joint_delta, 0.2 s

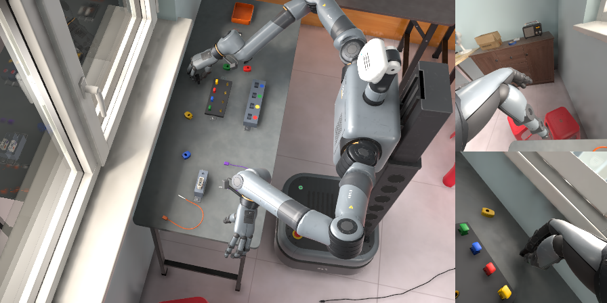R joints 62 79 -87 104 42 -21 55, 651 -274 44, 17 5 -98, 93 32 18, 7, tips 17 36 123, 25 60 125, 6 60 124, -13 42 57. L joints 102 104 -108 126 -122 95 -28, 447 422 154, 38 16 -91, 23 -97 -8, 96, tips 17 13 122, 29 -106 123, 6 -107 125, -18 -107 121. Torso joints 558. Base. Camera 426 1023 1776, 3 -49 -87, -99 -12 3

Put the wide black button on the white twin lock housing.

R431490583565348434638493t502512496i500494498m500495498r500500499 L499498499498499498501500 B500500500
